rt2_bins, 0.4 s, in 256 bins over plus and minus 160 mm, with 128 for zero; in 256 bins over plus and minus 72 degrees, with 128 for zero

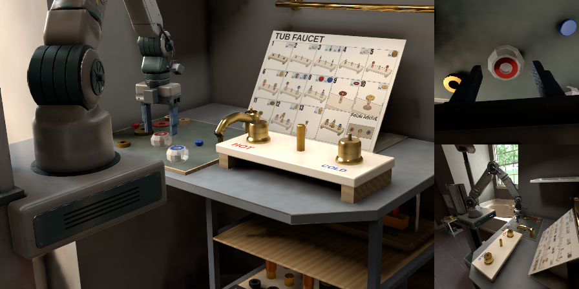R 473 229 57, 0 0 -100, 24 -97 0, 69. Base. Camera -557 -961 496, 69 66 -30, 68 -73 -4

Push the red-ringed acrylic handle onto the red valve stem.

0 128 128 107 128 128 128 96 128 128 128
